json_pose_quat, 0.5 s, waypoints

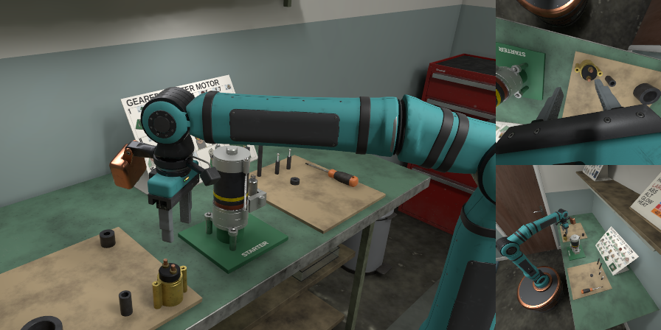R 535 227 168, -1 0 -100, -28 96 0, 60. Base. Camera 8 739 654, 52 -73 -44, -80 -59 4
{"arm": {"position": [0.535, 0.227, 0.168], "rotation": [0.006, 0.139, -0.990, 0.001], "gripper": 0.060}, "base": [0.000, 0.000, 0.000]}

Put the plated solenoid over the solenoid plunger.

{"arm": {"position": [0.532, 0.256, 0.132], "rotation": [0.000, 0.247, -0.969, -0.001]}}
